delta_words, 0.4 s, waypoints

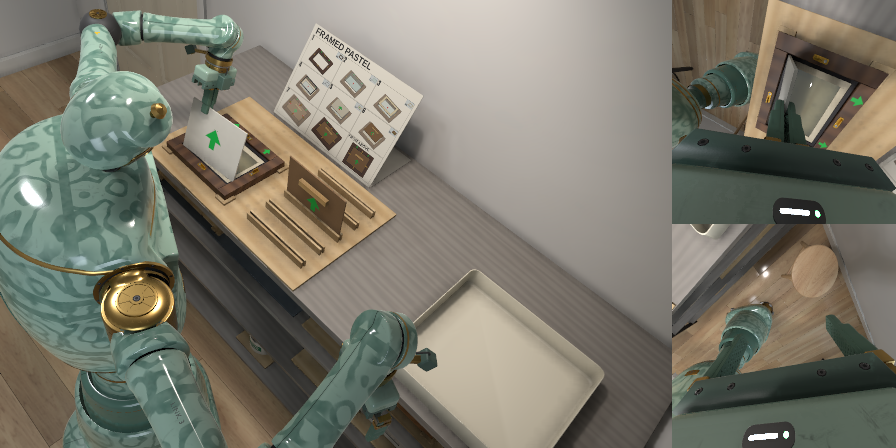R 151 881 373, -1 100 1, 37 1 -93, 110. L -220 999 1213, -21 94 -27, 60 34 72, 3. Base. Camera 1162, 10 76 64, 99 -13 0

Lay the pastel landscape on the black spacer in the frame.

R right 0 L left 4 near 8 cw 5 close 2 B500500500
